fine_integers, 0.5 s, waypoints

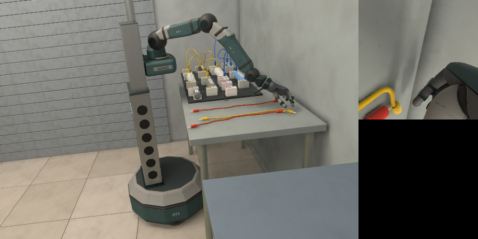R 599 -533 841, 5 -82 -57, 99 11 -7, 15, tips 15 26 124, 16 68 125, 6 43 74. Base. Camera -178 -1699 1371, 17 91 -39, 97 -22 -10
59867,-53270,84148,15094,17606,-8738,1464,1537,2597,12415,1557,6790,12525,610,4332,7398,0,0,0

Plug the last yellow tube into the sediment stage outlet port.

59834,-53590,81521,14910,17415,-8841,1457,1554,2632,12412,1549,6754,12523,576,4344,7431,1,0,0
